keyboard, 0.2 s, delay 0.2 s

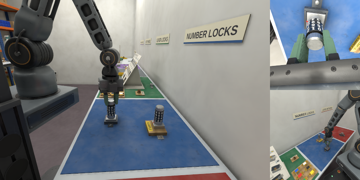R -96 236 526, 0 100 1, 92 0 39, 31. Base. Camera 338, 2 32 95, 100 -5 0

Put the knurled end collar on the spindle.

> e25 x31
